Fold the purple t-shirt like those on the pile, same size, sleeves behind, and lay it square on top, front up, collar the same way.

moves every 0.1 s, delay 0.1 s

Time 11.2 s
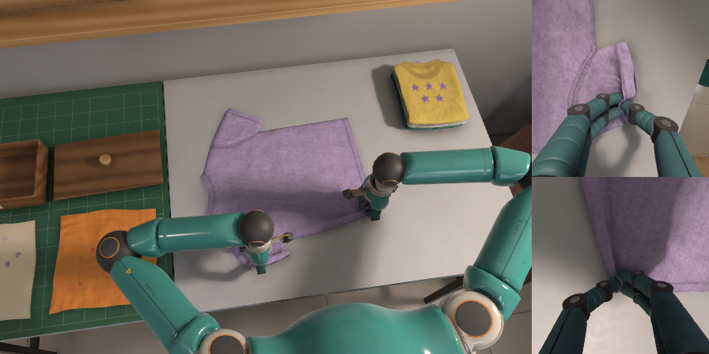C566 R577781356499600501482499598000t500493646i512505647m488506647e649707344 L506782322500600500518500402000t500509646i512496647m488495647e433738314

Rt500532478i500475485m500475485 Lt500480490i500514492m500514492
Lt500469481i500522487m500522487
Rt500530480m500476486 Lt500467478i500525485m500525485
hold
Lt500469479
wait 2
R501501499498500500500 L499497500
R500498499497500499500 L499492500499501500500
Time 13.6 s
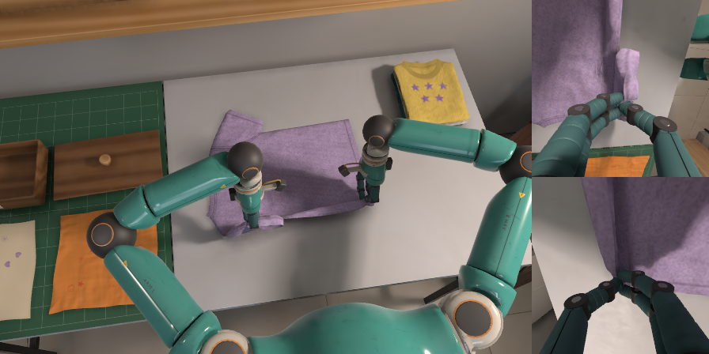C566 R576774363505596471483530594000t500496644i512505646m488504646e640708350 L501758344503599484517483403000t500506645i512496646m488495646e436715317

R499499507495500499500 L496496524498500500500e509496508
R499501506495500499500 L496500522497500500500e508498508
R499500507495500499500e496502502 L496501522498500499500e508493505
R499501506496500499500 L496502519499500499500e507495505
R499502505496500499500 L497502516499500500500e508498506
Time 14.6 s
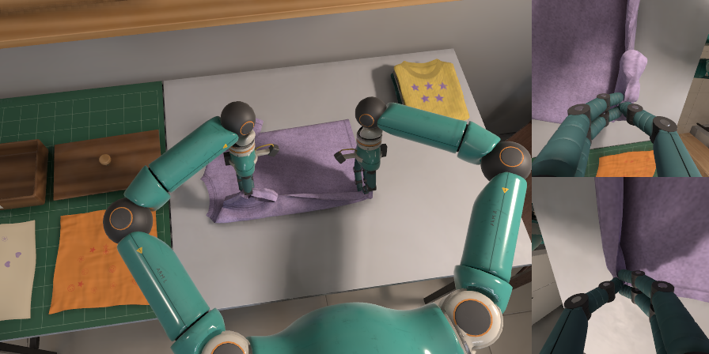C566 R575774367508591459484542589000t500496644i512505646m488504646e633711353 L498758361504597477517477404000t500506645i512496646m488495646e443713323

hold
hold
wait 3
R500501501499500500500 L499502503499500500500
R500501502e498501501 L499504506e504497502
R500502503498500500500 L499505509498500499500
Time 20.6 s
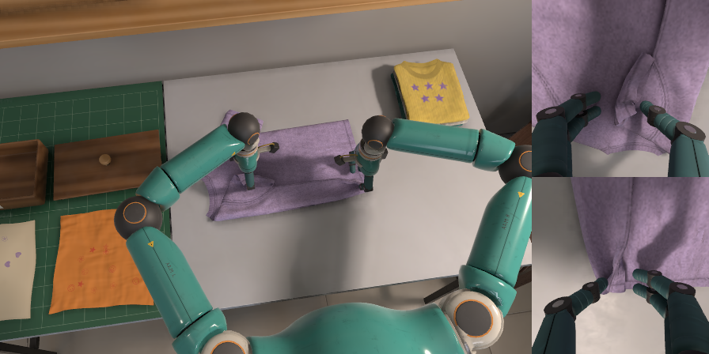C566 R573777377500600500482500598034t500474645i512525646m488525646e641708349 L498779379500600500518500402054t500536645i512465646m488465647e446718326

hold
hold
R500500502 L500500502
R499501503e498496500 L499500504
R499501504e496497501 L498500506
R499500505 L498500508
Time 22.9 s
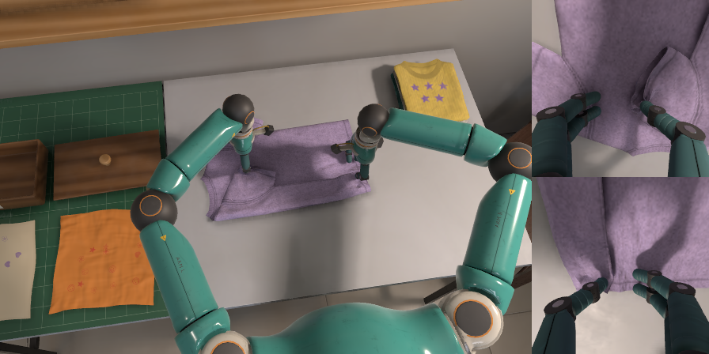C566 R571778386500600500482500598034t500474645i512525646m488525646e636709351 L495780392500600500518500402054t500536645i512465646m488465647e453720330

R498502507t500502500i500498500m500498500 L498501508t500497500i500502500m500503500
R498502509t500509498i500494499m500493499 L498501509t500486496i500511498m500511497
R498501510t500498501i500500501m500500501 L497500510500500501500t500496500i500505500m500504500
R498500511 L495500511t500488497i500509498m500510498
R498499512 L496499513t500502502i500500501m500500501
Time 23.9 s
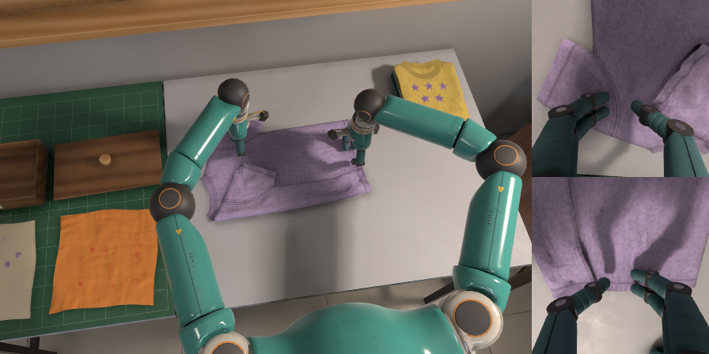C566 R569778397499600500482500598028t500477645i512522647m488522647e630711354 L491779404500600500518500402029t500524646i512477647m488478646e464721335

R499493508 L498492507
R500494507 L498492506
R500494506 L498492505
R499495505 L499493504
hold
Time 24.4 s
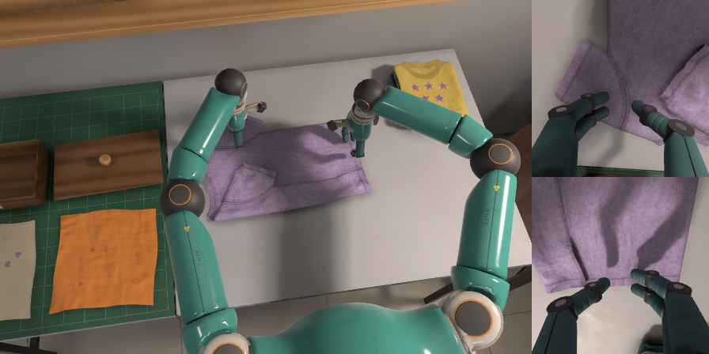C566 R569774401499600500482500598028t500477645i512522647m488522647e628710355 L490774407500600500518500402030t500524646i512477647m488477646e468719336

hold
hold
B504500500
B517501501
B532501502
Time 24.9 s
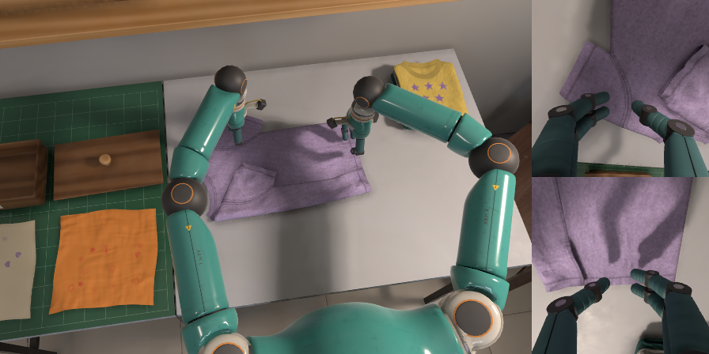C566 R568773403499600501482499598028t500477645i512522647m488522647e627710358 L490773409499600500518500402030t500524646i512477647m488477646e468719339

B541501503
B540501503
B529501502
hold
hold
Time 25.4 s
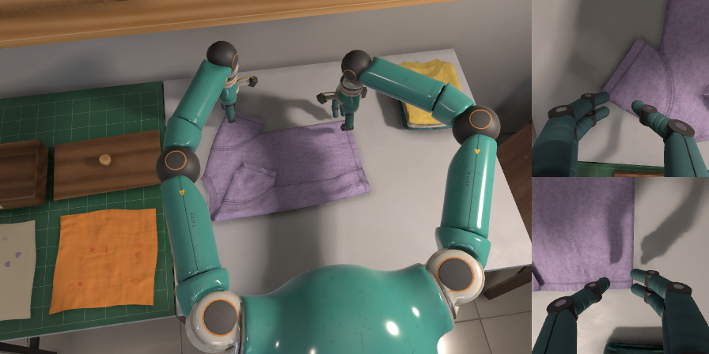C566 R563774421499600500481500598028t500477645i512522647m488522647e622710375 L484775427500600499519499402030t500524646i512477647m488477646e464719354

hold
hold
hold
hold
hold
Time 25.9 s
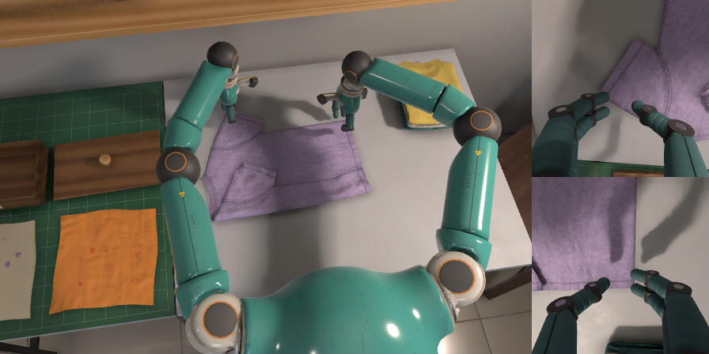C566 R564774420499600500481500598028t500477645i512522647m488522647e623710374 L485774425500600500519500402030t500524646i512477647m488477646e464719353

hold
hold
R500502500 L501502500
R501504500 L501504500
R502506500 L502506501
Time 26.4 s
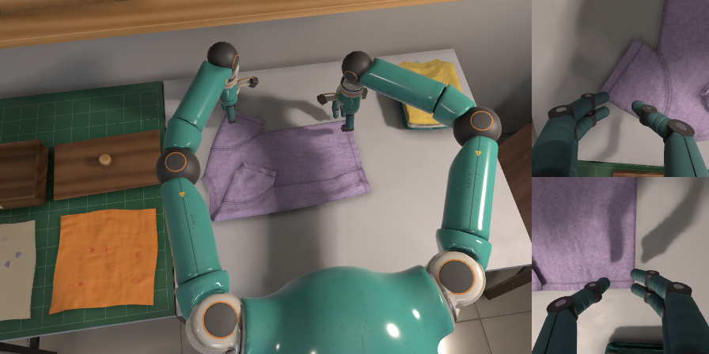C566 R564775420499600500481500598028t500477645i512522647m488522647e623711374 L485775425500600500519500402030t500524646i512477647m488477646e464719354

R502507500 L502508501
R502508500 L503509501
R503508500 L503509500
R503507500 L503508500500501500500
R502507500500501499500 L502508501
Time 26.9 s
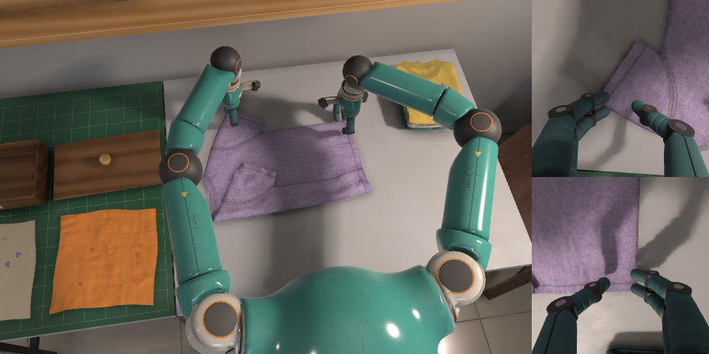C566 R565778420499600500481500598028t500477645i512522647m488522647e624712374 L486779425499600500518500402030t500524646i512477647m488477646e465721354

R501506500 L502507501
R501505500 L501505501500500499500
L501502500
hold
L500500500
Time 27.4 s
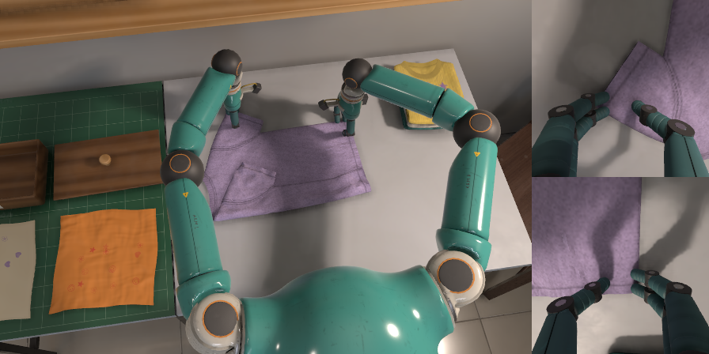C566 R565781420500600500482500598028t500477645i512522647m488522647e624713374 L487781426500600500518500402030t500524646i512477647m488477646e465723354

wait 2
R500501500 L500501500
R500503500 L500503500
R500504500 L500504500
R500504500 L500503500
Rt500499500i500501500 L500503500
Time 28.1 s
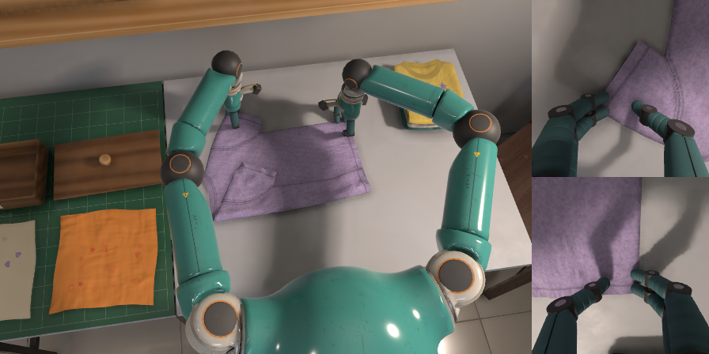C566 R565781420500600500482500598028t500477645i512522646m488522647e624714374 L487782426500600500518500402030t500524646i512477647m488477646e465723354

L500504500
Rm500501500 L500504500
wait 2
Lm500499500
Rt500499501
Ri500502501
Rm500501500
hold
Rt500503500i500497500m500497500 Lt500496500i500504500m500503500
R500504500t500505500i500496500m500496500 L500504499t500495500m500504500
R500504499i500495500m500496500 L500504497t500495500i500505500
R501504498t500505500i500496500m500496500 L500504497t500495500i500504500m500504500
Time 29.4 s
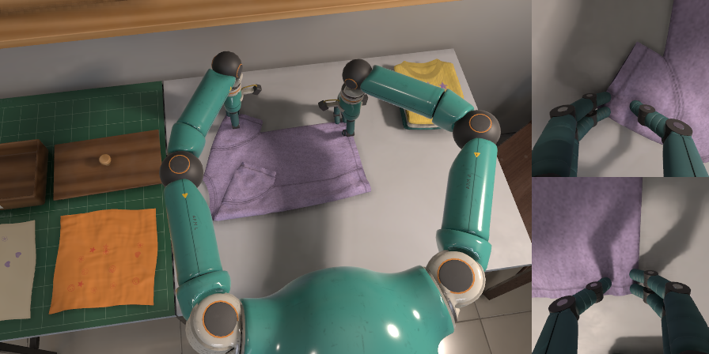C566 R565781419500600500482500598021t500481645i512519646m488519646e624714374 L487782425500600500518500402023t500520645i512480646m488480646e464723354

R501504498t500504500i500496500m500496500 L500504497t500495500i500504500m500504500
R501504498t500504500i500496500m500496500 L500504497t500495500i500504500m500504500
R501504498t500504500i500496500m500496500 L500504497t500495500i500504500m500504500
R501504498t500504500i500496500m500496500 L500504497t500495500i500504500m500504500
R501504498t500504500i500496500m500496500 L500504496t500495500i500504500m500504500
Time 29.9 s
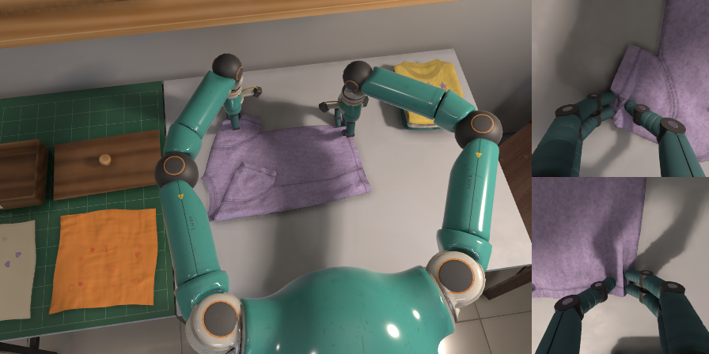C566 R566781418500600500482500598010t500487645i512514646m488514646e625714374 L488783423500600500518500402010t500513645i512486646m488485646e462723353

R501504498t500504500i500496500m500496500 L500505496t500496500m500504500
R501504498i500496500m500496500 L500504497t500496500i500504500m500504500
Rt500503501i500496501m500496501 Lt500496501i500503501m500504501
Rt500503501i500496501m500496501 Lt500496501i500503501m500504501
R500504500t500504500i500495500m500495500 L500505500t500496500i500504500m500504500
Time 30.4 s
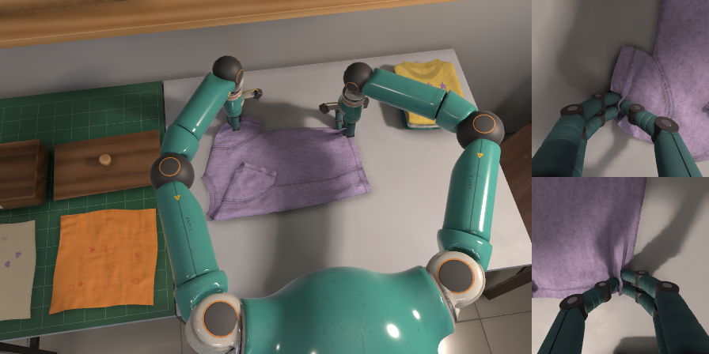C566 R566781417500600500482500598001t500491646i512509647m488509647e625714374 L488782422500600500518500402000t500507646i512490647m488491647e460723353

Rt500505500i500494500m500494500 Lt500494500i500505500m500506500
Rt500501499i500494499m500493499 L499505500t500499500i500505500
Ri500493499m500493499 Lt500499499i500506500m500501499
Rt500509496i500493497m500493497 Li500507499m500501499
Rt500522489i500485492m500485492 Lt500492496i500506497m500507497
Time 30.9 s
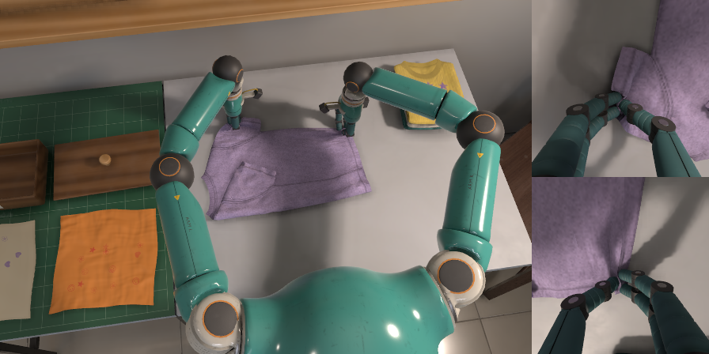C566 R566781418500600500482500598000t500490646i512505647m488505648e625713374 L488782422500600500518500402000t500507646i512494648m488492647e460723353

Rt500532481i500477486m500476486 Lt500479489i500514492m500516493
Rt500534478i500474485m500474484 Lt500469480i500523486m500524487
Ri500475485 Lt500466477i500526485m500527485
R501504500 Lt500467477
L499504500
R500502500500500500500 L499500500500500501500
R500500500501499500500 L499495500501499502500
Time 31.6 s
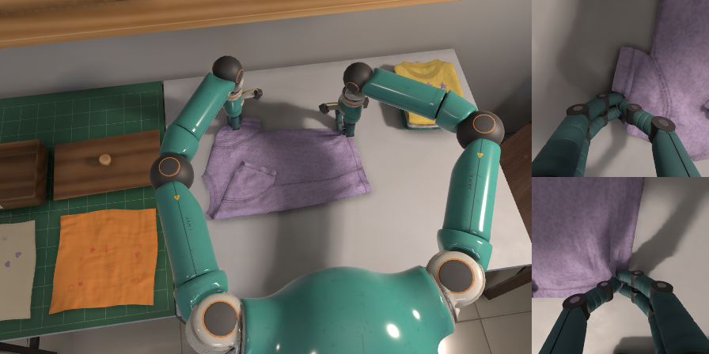C566 R566781417500600500482500598000t500493645i512504646m488505647e625713373 L488782422500600500518500402000t500505645i512495646m488493647e460723352

R500499499502499500500 L500491499502499501500
R501498499503500501500 L500489498503500501500
R501497499504500501500 L500488498504500501500
R500496499504500501500 L501487497504500501500
R500495498504500501500 L501486495504500500500
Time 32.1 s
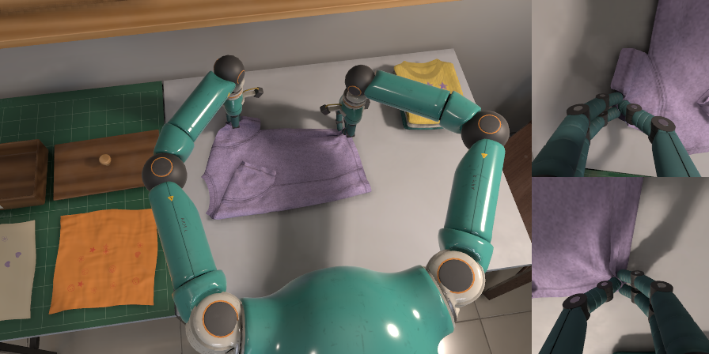C566 R566780417499600506481494598000t500493645i512504646m488504647e628712372 L488777421498600506518506402000t500505645i512495646m488493647e456719351

R501495497504500501500 L501486493504500500500
R500495497505500501500 L501486492504500501500
R500495497505500501500 L502486490505500501500
R501495495505500501500 L502485488505500501500
R501495494506500501500 L502485486505500501500
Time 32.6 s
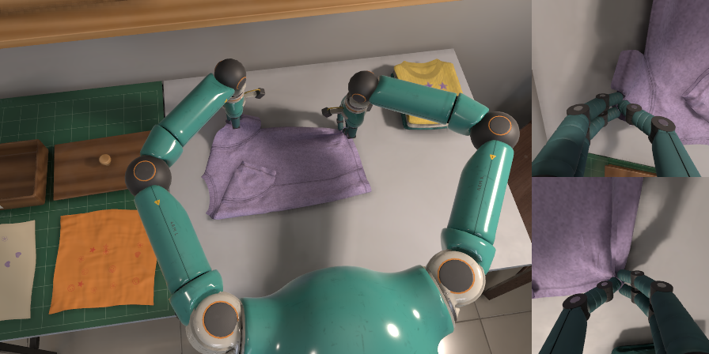C566 R566777415497599515482485597000t500493645i512504646m488504647e632710370 L489769416497599515518515403000t500505645i512495646m488493647e448715346

R501496494506500501500 L503486484506500501500
R501496494506500501500 L504487482506500501500
R502497493506500501500 L504489481506500501500
R502497492506500501500 L504491479506500501500
R502498492506500501500 L504493477506500501500
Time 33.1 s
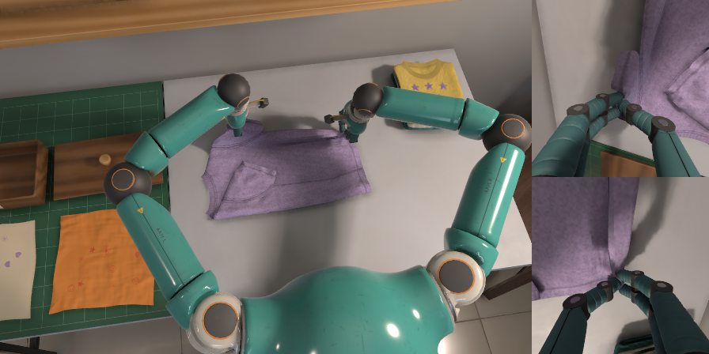C566 R567775412495596526482473595000t500493645i512504646m488504647e638708368 L491762407495596527518527405000t500505645i512495646m488493647e439711340

R501498492506500501500 L504494476506500501500
R502499491506500501500 L504497476506500502500
R502500491507500502500 L505499476506500501500
R502501491507500502500e507498495 L505501476506500501500
R502502491506500501500e505497496 L504504476506500501500
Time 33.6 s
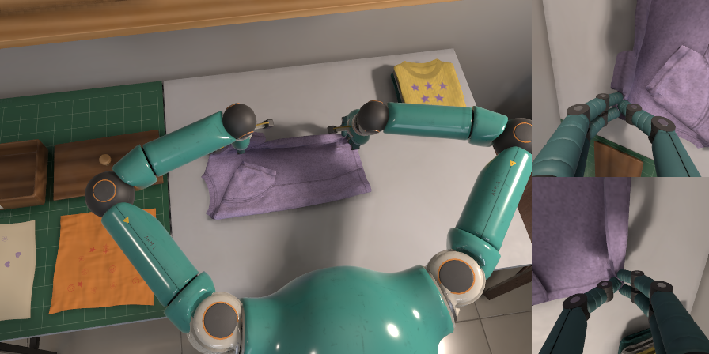C566 R568774407493592538483461591000t500493645i512504646m488504647e642708365 L493760394493592538517539409000t500505645i512495646m488493647e432709334

R501502492506500501500 L504506477505500501500
R501503492506500501500 L504508478505500501500
R502503492506500501500 L504510480505500502500
R502504493506500501500 L503511481506500501500
R501504494505500501500 L503512483505500501500e498501498
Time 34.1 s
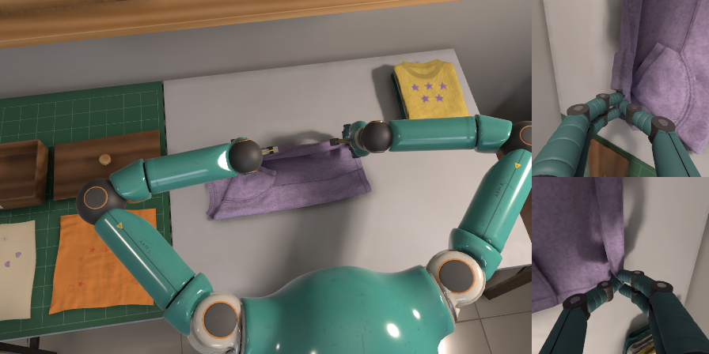C566 R568776403492587548484451586000t500493645i512504646m488504647e645708363 L495765382491587548516549414000t500505645i512496646m488493647e429710331

R500504494505500501500 L503513485505500501500
R501504495505500501500 L503513488505500501500
R501505496505500501500 L502514489504500501500
R500504497505500501500 L502513491504500501500
R500504497504500501500 L501512492504500501500
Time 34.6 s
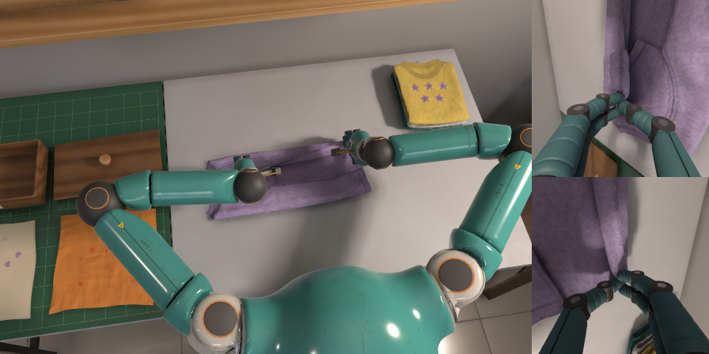C566 R569778401490582556485443581000t500493645i512504646m488504647e646710363 L496771376489582556515557419000t500505645i512496646m488493647e429713332

R500504497503500501500 L501512494504500501500
R501504498503500501500 L501511495503500501500
R501503499503500501500 L501509496503500501500
R500503499503500500500 L501508497
L500505498502500500500
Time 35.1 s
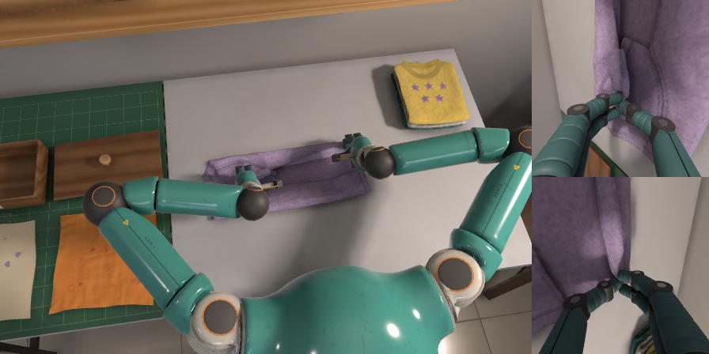C566 R569779400489579561486438577000t500493645i512504646m488504647e647712363 L497777373488579561514562422000t500505645i512496646m488493647e430717333

R500501499
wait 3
Rt500530480i500478487m500477486 Lt500471480i500522487m500524487
Rt500515490i500491494m500490493 Lt500489491i500506495m500508494
Rt500493498i500511499m500510498 Lt500516499i500482500m500485499
Rt500481501i500520501m500520500 Lt500528501i500475501m500475501
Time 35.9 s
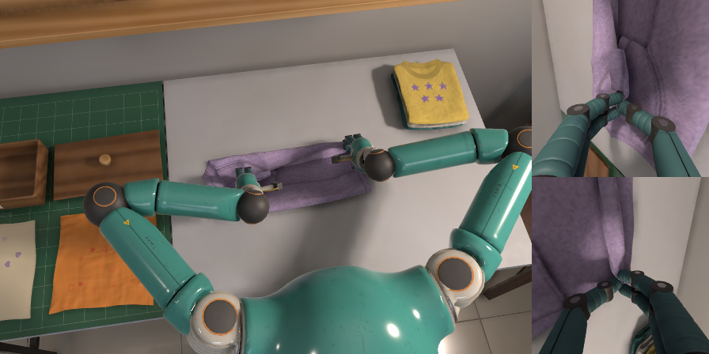C566 R569780400489578561486438577000t500493645i512505646m488505646e647713363 L497777373488578561514562423000t500505644i512495645m488493646e430718333

Rt500479502i500521501m500521501 Lt500533501i500469501m500470501
Rt500486501i500514501m500514501 Lt500519501i500482501m500482501
Rt500489501i500505500m500505500 Lt500507500i500492500m500493500
Rt500490502
Rt500489502
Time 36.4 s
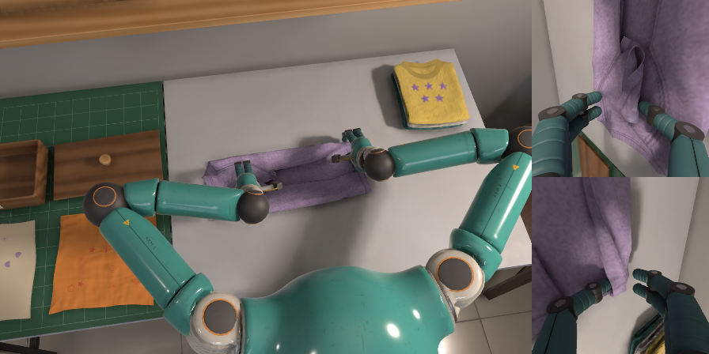C566 R569779400489578561486438577030t500478644i512525646m488525646e647712363 L497777373488578561514563423051t500534645i512466647m488466647e430718333

Rt500489503
R500503499499500500500t500488503 L500501500499500500500
R501503500496500499500t500488503 L500500501496500499500t500503500
R501503500494500499500t500488503 L500499502494500499500
R501503500492500499500t500487503 L500498502492500499500
R500502499490500498500t500487503 L501497502491500498500
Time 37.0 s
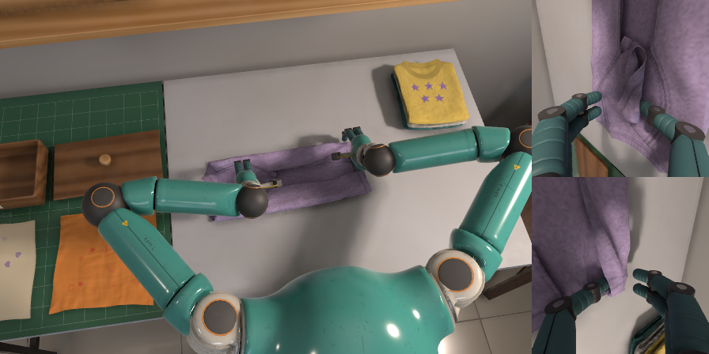C566 R569779400490582556485443581032t500476645i512525646m488525646e647711363 L496777373489583555515556418052t500535645i512466647m488466647e429716333

R500501499489500497500t500487503 L500497503489500498500t500502501
R500501500488500497500e494492502 L500497503488500497500t500499500
R500501501487500498500 L500496503487500497500
R500500501486500498500 L500497503486500497500
R500499500485500497500e496499503 L501497504486500497500e504493503
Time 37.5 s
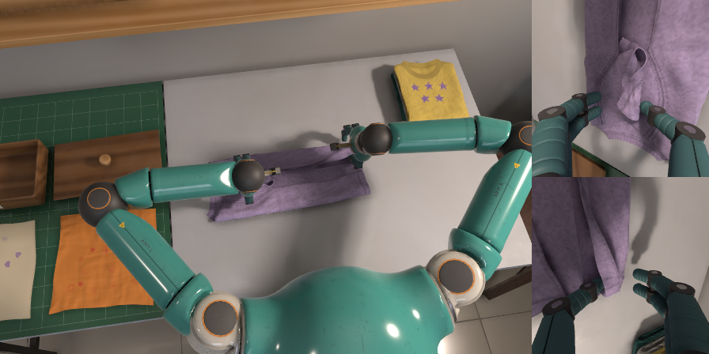C566 R569778400493593536483463591040t500468647i512525646m488525646e644708364 L497775374493594534517535408052t500535645i512466647m488466647e429714332

R500499501485500497500t500497500 L501497504485500497500
R500498502484500497500t500501500 L501497504484500497500
R500497502483501497500t500506499e486496507 L501498504484500497500
R499497501484500497500t500508498 L501499504485500497500
R499498501485500497500t500507498 L501499504486500497500
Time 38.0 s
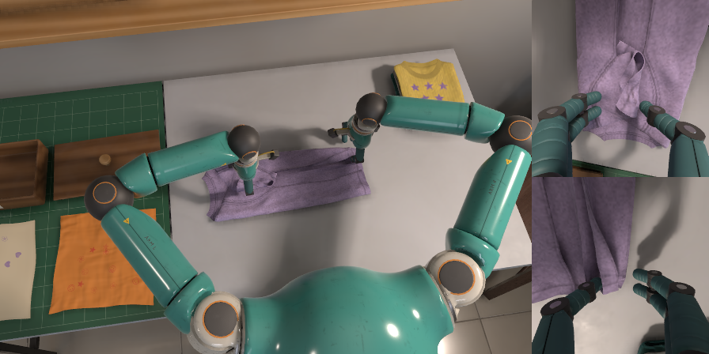C566 R569777400498600507482492598038t500470646i512525646m488525646e638707367 L497774376499600506518506402052t500535645i512466647m488466647e433713335

R500499501486500497500 L501499503487500498500
R500499502489500498500t500502500 L501499503489500498500
R500499501491500498500 L501500503491500498500
R500499500493500498500 L501500502494500499500
L500499501497500499500
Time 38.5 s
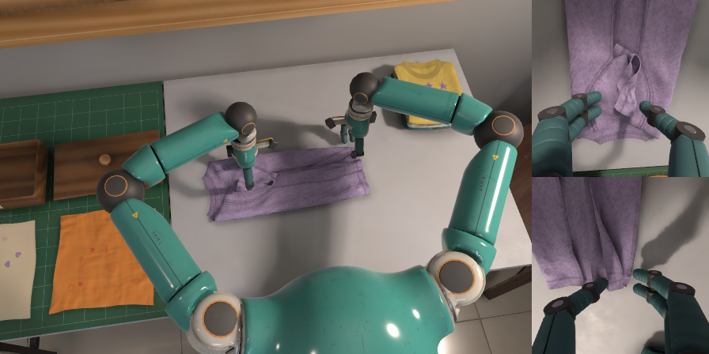C566 R569776400502599487482513598034t500474645i512525646m488525646e632709370 L498774377502599487518487403052t500535645i512466647m488466647e437715339

hold
hold
hold
R500500499 L500503498
R500500498499500500500 L501505497
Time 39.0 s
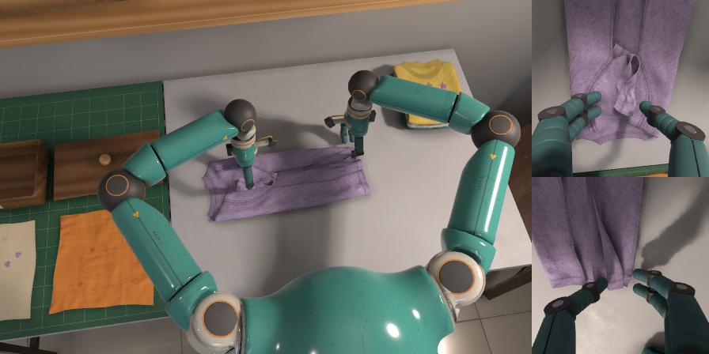C566 R569776400503599487482514597034t500474645i512525646m488525646e631709371 L498774376503599486518486403052t500535645i512466647m488466647e437715339

R500500496 L501506496499501501500
R500500495 L501505495
R501500494499500500500 L501504494
R501500494 L501503492
R501500493 L502502491
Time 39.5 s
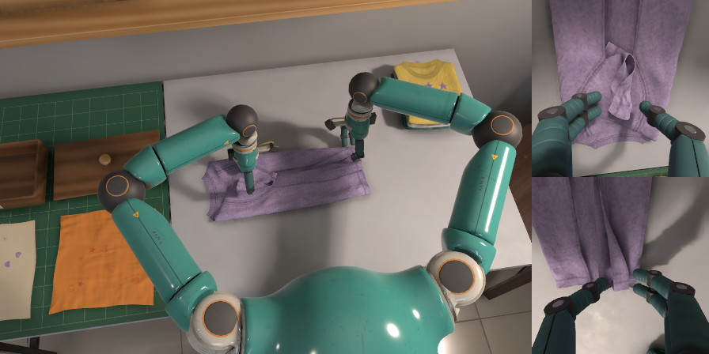C566 R569776397503599485482515597034t500474645i512525646m488525646e632709370 L498777373502599485517485403052t500535645i512466647m488466647e436716339

R501500493 L502501490
R502500492 L502500488
R502500492 L502500487
R502501491 L502500487
R502501491 L502500487
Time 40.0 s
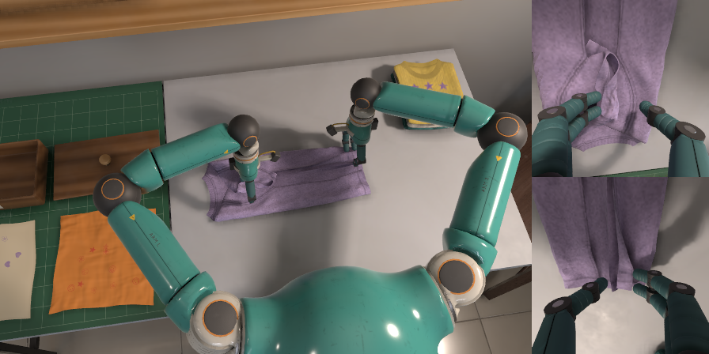C566 R570776393503599485482515597034t500474645i512525646m488525646e635709369 L499777367502599485517485403052t500535645i512466647m488466647e434716337

R502500491 L502500487
R501500491 L502500487
R501501491 L502500487
R502501492 L502500487
R502500492 L501500488e497496497
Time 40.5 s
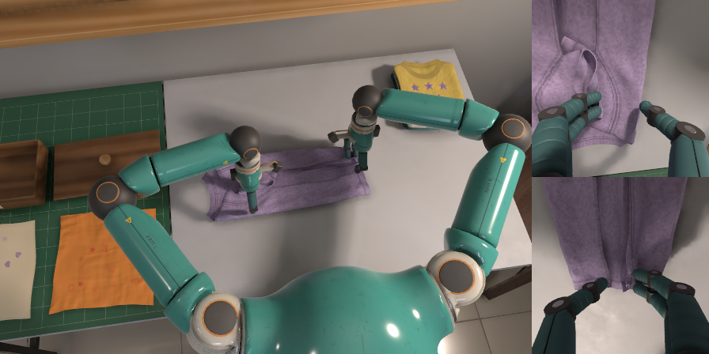C566 R571777388503599485482515597034t500474645i512525646m488525646e637709368 L501777360502599485517485403052t500535645i512466647m488466647e432716335

R502500492 L501500489e497495497
R501500493 L501500490
R501500494 L501500490
R501501494 L501500492
R501500495 L501499493
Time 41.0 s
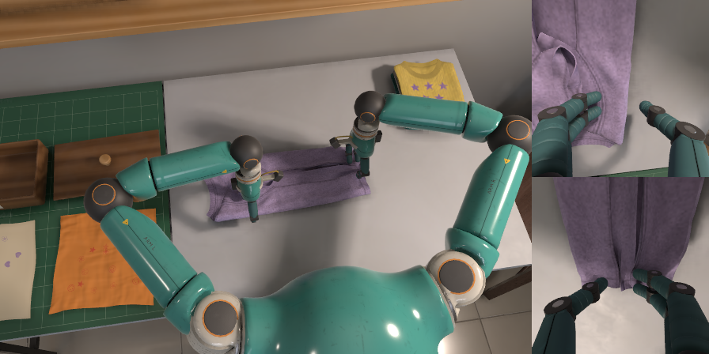C566 R571777384503599485482515597034t500474645i512525646m488525646e639708367 L501777354502599485517485403052t500535645i512466647m488466647e431714334

R501500495 L501500493
R501500496 L501500494
hold
hold
hold
R500499500t500496500i500503500m500503500 L500497502
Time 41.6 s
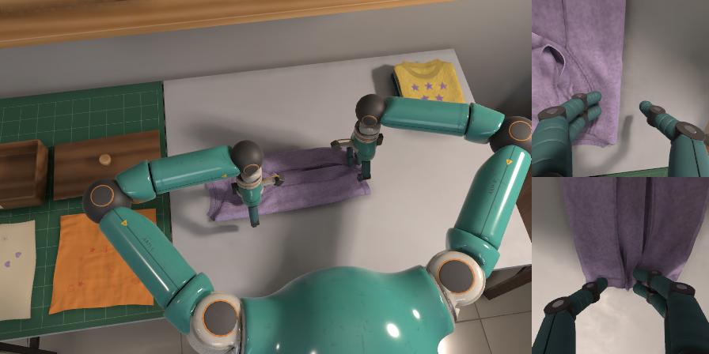C566 R572777383503599485482515597034t500474645i512525646m488525646e640708366 L501777352502599485517485403052t500535645i512466647m488466647e431714333

R500498500501500500500t500488500i500512500m500512500 L500495503
R500497500t500480500i500520500m500520500e501494498 L500493504
R500496500501501500500t500478500i500523500m500523500 L500493505499500499500
R500495500502500500500t500484500 L500494507
R500496500502500500500 L500496509500499500500
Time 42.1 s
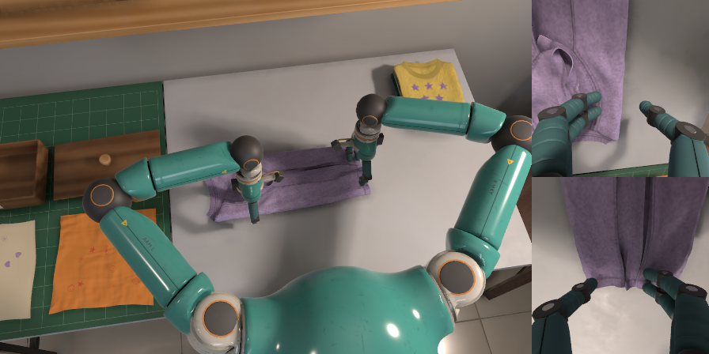C566 R572775383502599486483514598077t500452646i512546647m488546647e640706366 L501774354503599484517484403052t500535645i512466647m488466647e431713334

R500496500502500501500 L500498510
R500496500502500501500 L499499511
R500496500503500500500 L498500513
R499496501503500500500 L498500515
R499496502503500501500 L498500516
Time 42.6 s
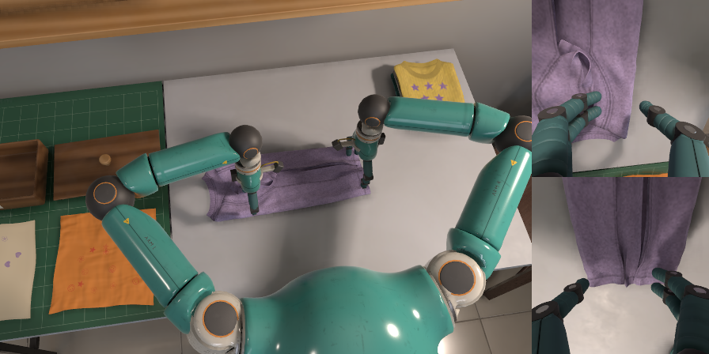C566 R572773383502600491483509598087t500447646i512551647m488551647e641705365 L501773360503599484518484403052t500535645i512466647m488466647e433714336

R499497503503500501500 L498500516
R499498505503500501500 L498500515e504498503
R499498505503500500500 L498500515
R499498505503500500500 L498500514
R499499504503500501500 L499502513
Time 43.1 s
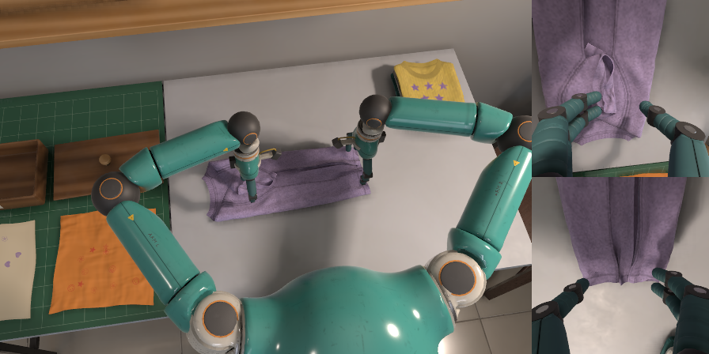C566 R571772385501600497483504598087t500447646i512551647m488552647e641704364 L500773369503599484518484403052t500535645i512466647m488466647e436714338

R499500503 L500504511
R500501502502500500500 L500507509
R500502502 L499508505
R500503501 L500508502
R500503501 L500507500
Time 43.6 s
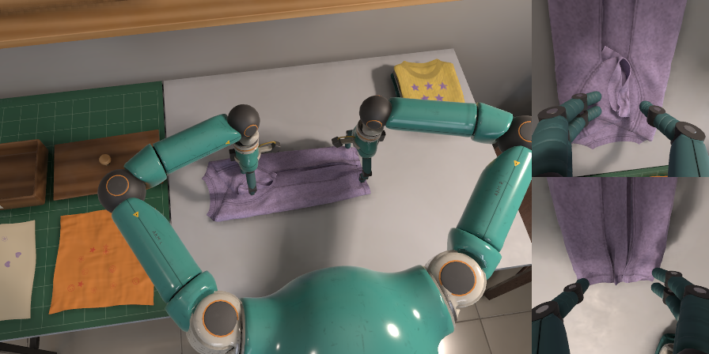C566 R571772387500600500483500598087t500447646i512551647m488552647e641704364 L500776373503599484518484403052t500535645i512466647m488466647e437716339

R500503500 L500506500
L500504499
hold
hold
hold
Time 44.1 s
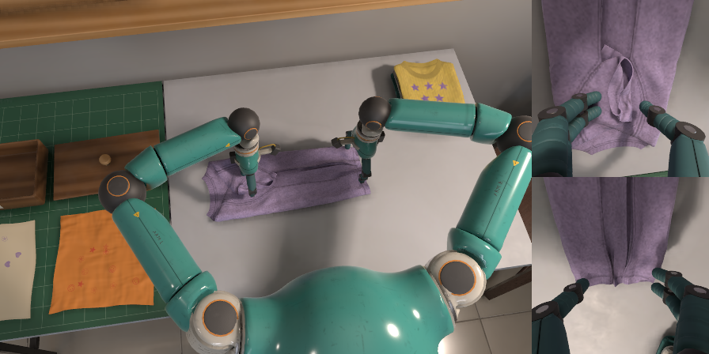C566 R571773387500600500483500598087t500447646i512551647m488552647e641705364 L500778373503599485518484403052t500535645i512466647m488466647e437717339

L501500498
R500501500 L501500496
R500502500 L501500495
R500503500 L501500493
R500503500 L501500492
R500503500 L501500491
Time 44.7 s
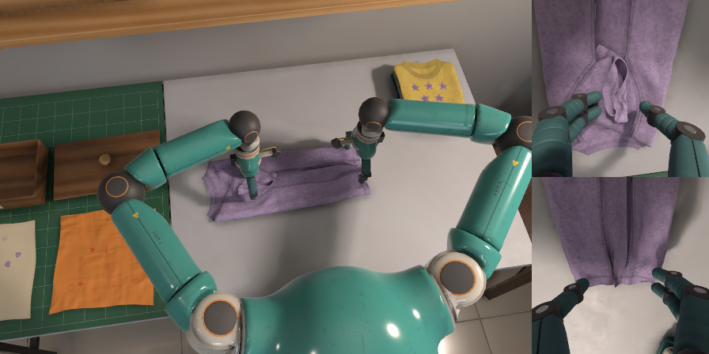C566 R571774387500600500483500598087t500447646i512551647m488552647e641705365 L500778370503599485518484403052t500535645i512466647m488466647e436717338

R500503500 L501500490
R500504500 L502500489
R500504500 L502501489
R500504500 L502501489
R500504500 L501500489
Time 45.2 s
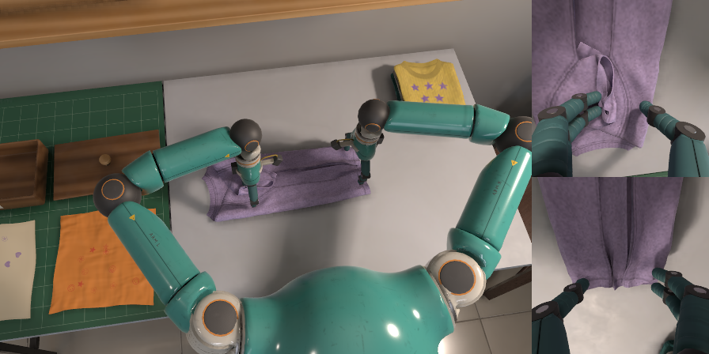C566 R571776387500600500483500598087t500447646i512551647m488552647e641706365 L501778365503599485518484403052t500535645i512466647m488466647e434717337

R500504500 L501500489
R500504500 L501500489e497497497
R500504500 L501500489e496495496
R500504500 L501499489
R500503500 L501499491
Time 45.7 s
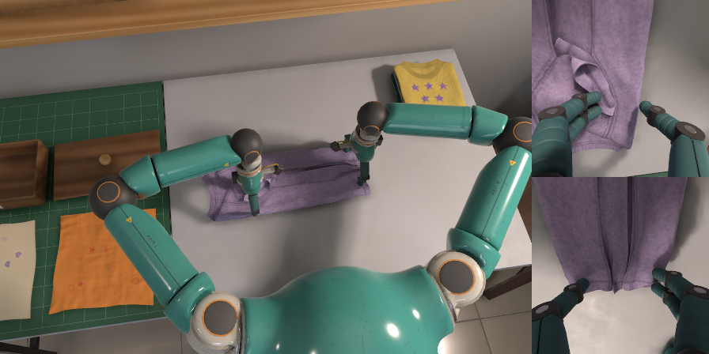C566 R571778387500600500483500598087t500447646i512551647m488552647e641707365 L501778359503599485518484403052t500535645i512466647m488466647e432715335

R500503500 L501500492
R500502500 L501500493
R500502500 L501499494
R500502500 L501499495
hold
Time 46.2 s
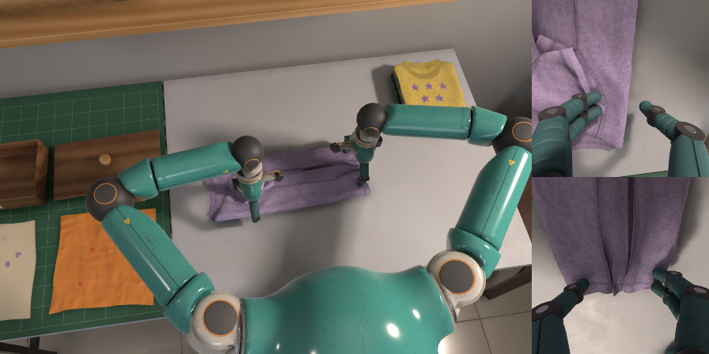C566 R571779387500600500483500598087t500447646i512551647m488552647e641708365 L502778355503599485518484403052t500535645i512466647m488466647e432715334

hold
hold
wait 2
R500501500
R500502500
R500503500
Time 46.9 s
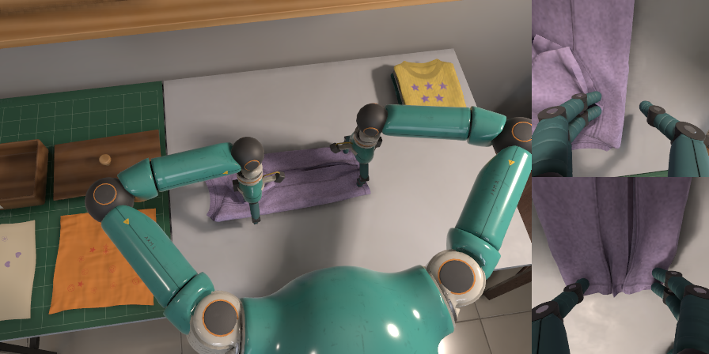C566 R571780387500600500483500598087t500447646i512551647m488552647e641708366 L502778354503599485518484403052t500535645i512466647m488466647e432715334

R500503500
hold
hold
R501501500
R501502500
Ri500501500
